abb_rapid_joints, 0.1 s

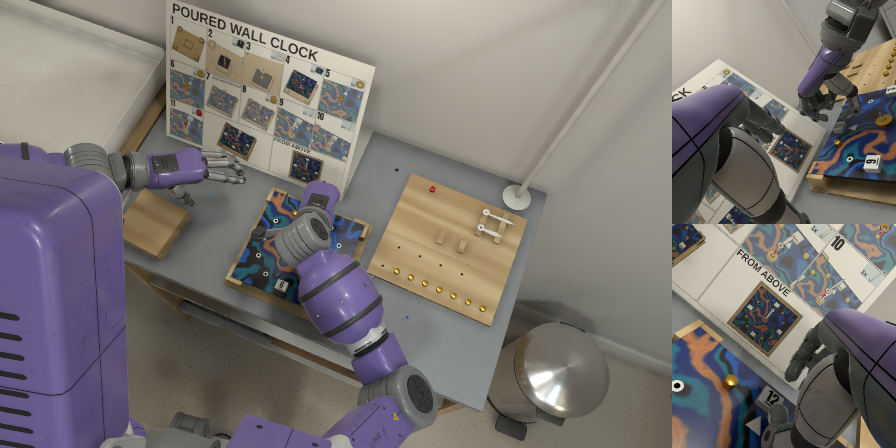R joints 59 27 -48 104 11 -75 48, 558 -83 51, 13 0 -99, 99 5 13, 13, tips 18 26 109, 18 66 108, 7 43 74, -10 40 66. L joints 107 60 -104 111 86 -14 -8, 512 100 140, 22 -31 -93, -53 76 -38, 96, tips 15 9 124, 21 -102 125, 4 -102 125, -12 -103 122. Torso joints 440. Base. Camera 152 -238 1033, 37 11 -92, 28 -96 0
T_ROB_R: MoveAbsJ [58.8,26.8,-48.4,103.8,10.6,-75.1,48.2], vmax, fine, tool0;
T_ROB_R: g_MoveTo 13.5;
T_ROB_R: Set_thumb [17.9,26.0,109.4];
T_ROB_R: Set_index [17.7,65.6,107.5];
T_ROB_R: Set_middle [6.6,43.3,73.6];
T_ROB_R: Set_ring [-10.4,40.1,66.2];
T_ROB_L: MoveAbsJ [107.3,60.0,-103.6,110.9,86.2,-13.6,-8.4], vmax, fine, tool0;
T_ROB_L: g_MoveTo 96.0;
T_ROB_L: Set_thumb [15.2,8.7,124.0];
T_ROB_L: Set_index [21.4,-102.3,125.4];
T_ROB_L: Set_middle [4.1,-102.2,125.5];
T_ROB_L: Set_ring [-12.5,-102.9,121.6];
Set_torso [439.8];
Set_base [0.0,0.0,0.0];

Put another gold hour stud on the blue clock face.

T_ROB_R: MoveAbsJ [56.5,37.3,-45.7,108.5,20.6,-68.7,42.2], vmax, fine, tool0;
T_ROB_R: g_MoveTo 10.8;
T_ROB_R: Set_thumb [17.4,28.2,107.4];
T_ROB_R: Set_index [17.6,65.6,107.5];
T_ROB_R: Set_middle [6.6,43.3,73.7];
T_ROB_R: Set_ring [-10.4,40.1,66.3];
T_ROB_L: MoveAbsJ [107.3,60.1,-103.6,111.0,86.2,-13.7,-8.4], vmax, fine, tool0;
T_ROB_L: Set_thumb [15.2,8.4,124.4];
T_ROB_L: Set_index [21.4,-102.2,125.6];
T_ROB_L: Set_middle [4.1,-101.9,125.5];
T_ROB_L: Set_ring [-12.5,-102.6,121.6];
Set_base [0.2,0.0,0.0];
